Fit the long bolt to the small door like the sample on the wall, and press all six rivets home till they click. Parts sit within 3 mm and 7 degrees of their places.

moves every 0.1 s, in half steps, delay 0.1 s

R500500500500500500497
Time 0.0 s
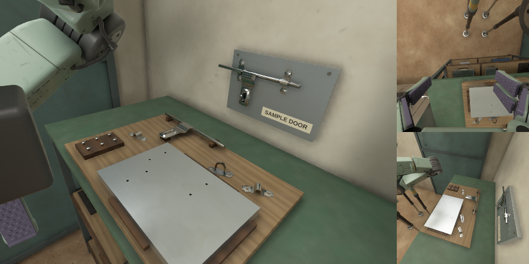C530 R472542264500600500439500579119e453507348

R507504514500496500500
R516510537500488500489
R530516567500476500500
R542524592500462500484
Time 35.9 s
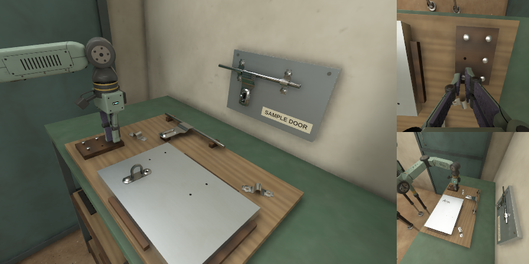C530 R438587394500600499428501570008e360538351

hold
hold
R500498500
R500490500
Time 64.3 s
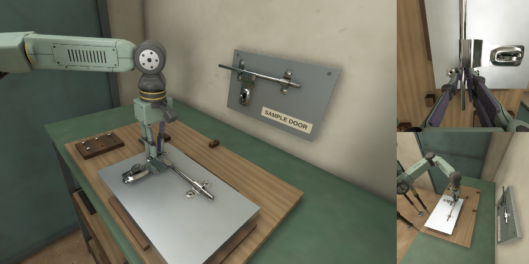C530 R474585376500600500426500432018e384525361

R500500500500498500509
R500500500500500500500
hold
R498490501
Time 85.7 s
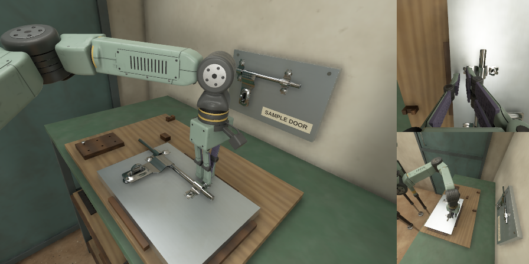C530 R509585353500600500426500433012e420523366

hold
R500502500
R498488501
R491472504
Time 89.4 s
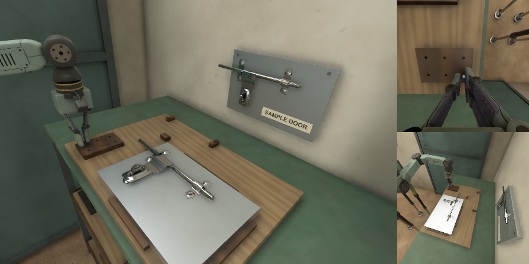C530 R417586389500600500427500432007e344536336

R513460491
R534452479
R564452463
R587460449
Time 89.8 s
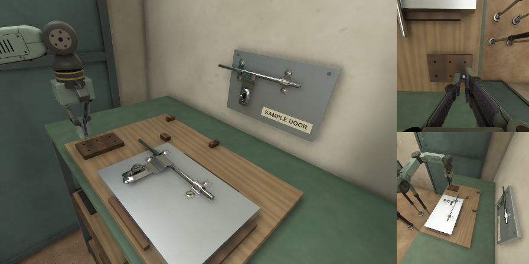C530 R422577385500600500427500432007e346532337

R600472440
R603482438
R606488439
R607494437e577466544
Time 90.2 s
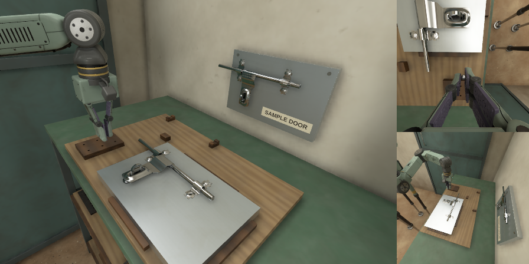C530 R444571372500600500427500432007e357525345

R606498436
R606500436
R607500437499502498500
R607502437e608508547
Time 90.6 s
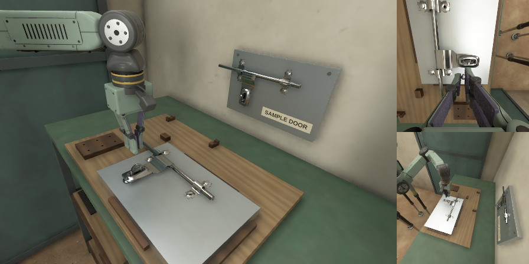C530 R467571358499600500427500432007e375518354

R607504437e612514542
R604510440e610502528
R597518443
R577530454
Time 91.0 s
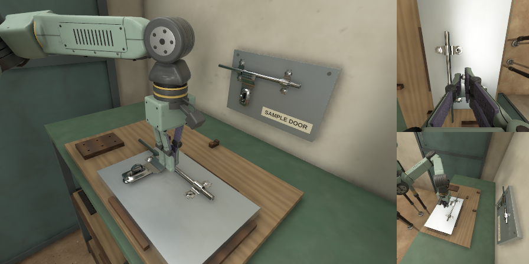C530 R490572345499600500426499432007e399517362

R548540471
R522534490
R506518498
R501506502
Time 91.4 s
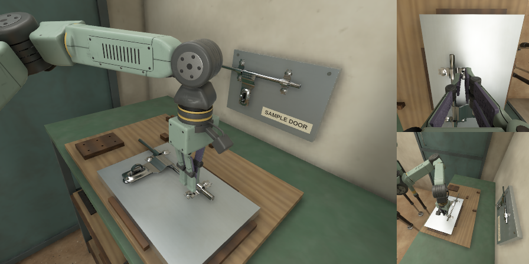C530 R499580339500600500426500432007e412519364

R498502501
hold
hold
hold
R500508500
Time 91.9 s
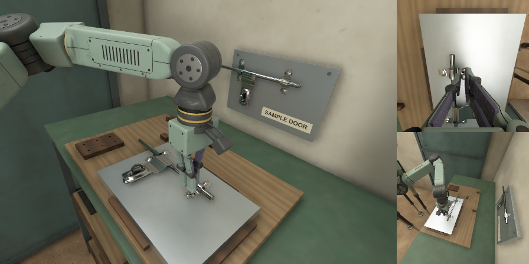C530 R499580340500600500426500432007e412519364

R500516500
R500516500
R500512500
R500508500
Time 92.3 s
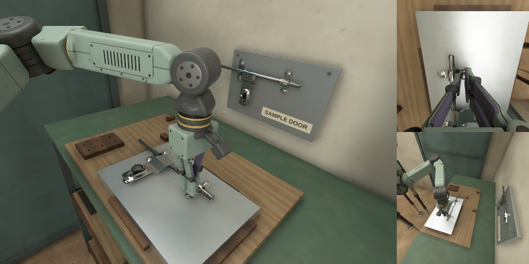C530 R499583340500600500426500432007e412520365

R500508500
hold
hold
hold
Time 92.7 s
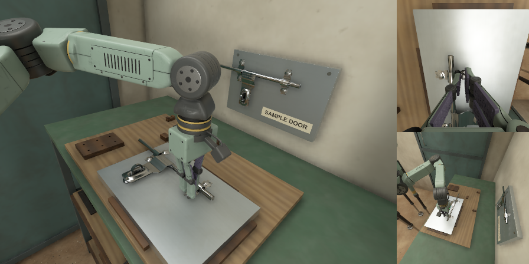C530 R499584340500600500426500433007e412521365

R500500500500500500510
R500500500500500500504
hold
hold
R500498500
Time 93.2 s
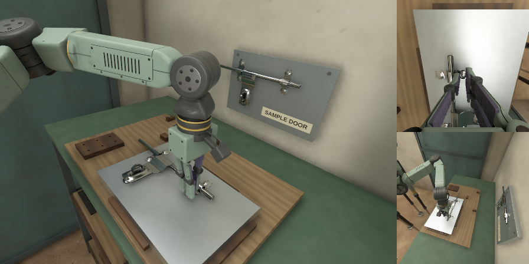C530 R499584339500600500426500433011e412521365

R500494500
R495494496
R486496488
R485504486
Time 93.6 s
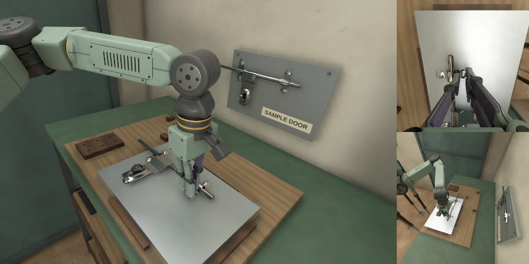C530 R499583339500600500426500433011e412520365

R492514491
R499520498
R500518500
R500514500
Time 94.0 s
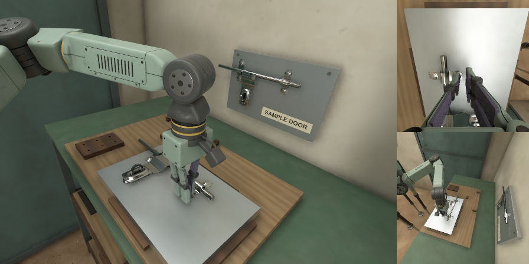C530 R497585337500600500426500432011e411521365

hold
hold
R499512498
hold
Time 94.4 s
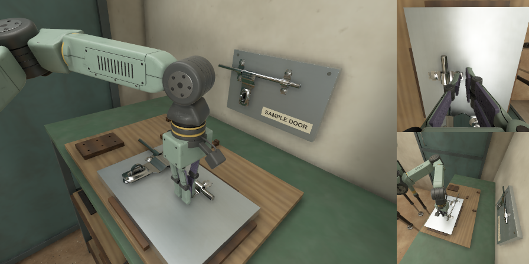C530 R497586337501600501426501432011e411521365

R499506498
R499496498
R499476498
R500450500
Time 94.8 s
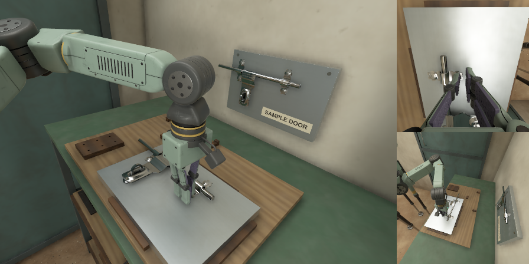C530 R497585337500600500426500432011e410521365

R497436500500500500511
R492438499e499498498
R486446498498500501526e495510503
R483458497e491504501
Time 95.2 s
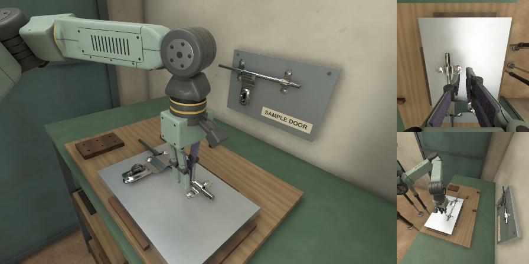C530 R496573337500600500426500433015e409518364

R481466497501500502530
R479472498
R479474498500500500528
R478474496
